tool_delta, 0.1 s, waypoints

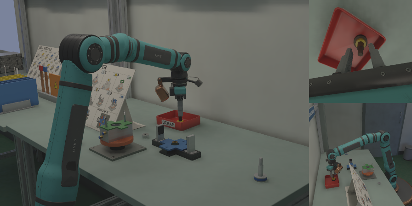R 94 516 1729, 0 100 0, -2 0 -100, 38. Camera 584, -1 26 96, 100 4 0

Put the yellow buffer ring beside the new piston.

R499500504500500500500
